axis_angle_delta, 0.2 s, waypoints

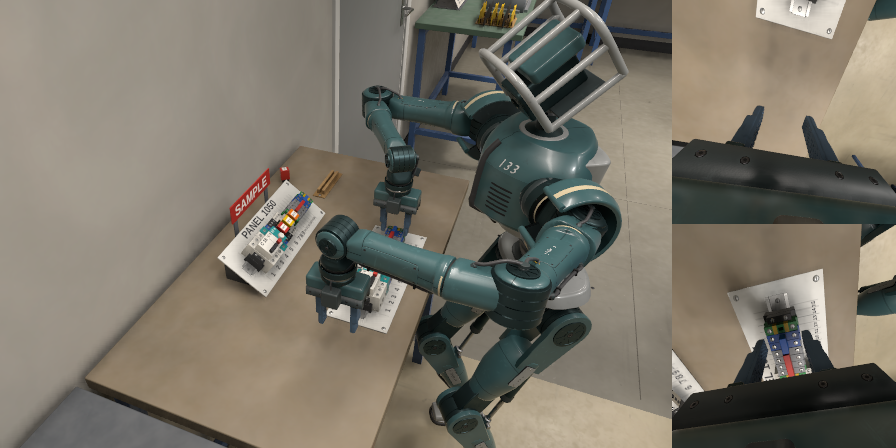R 310 -103 70, -1 -1 -100, -87 49 0, 49. L 510 262 142, -1 0 -100, -87 49 1, 55. Base. Camera 613 958 915, -11 -79 -61, -99 13 1

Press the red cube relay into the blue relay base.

right position: 0.0 0.0 0.0; gripper: 6.2
left position: 0.0 0.0 0.0
